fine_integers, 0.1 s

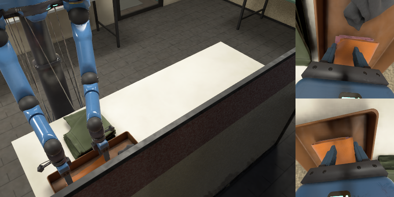R 640 -180 76, 18 1 -98, -98 -9 -18, 54. L 619 37 76, 18 2 -98, 98 9 18, 54. Base. Camera 1401 -183 1246, -61 39 -69, 54 84 0
64034,-17955,7637,-22169,20268,-1914,5449,61932,3678,7618,20272,22311,1988,5395,0,0,0

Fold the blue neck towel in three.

64259,-17850,10898,-22272,20184,-1804,5450,62181,3649,10980,20291,22320,1988,5395,-5,10,1
